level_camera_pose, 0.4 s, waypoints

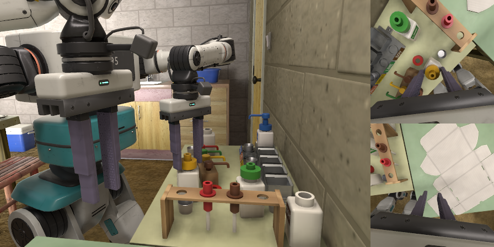R -128 176 361, 0 100 0, -44 0 -90, 34. L -1 254 656, 0 100 0, -78 0 -63, 57. Base. Camera 359, -1 23 97, 100 3 0
R468544340500600500456500410034 L500564414500600500422500437057 B500500500

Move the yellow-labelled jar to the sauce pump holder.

L500563414500600500506500400057
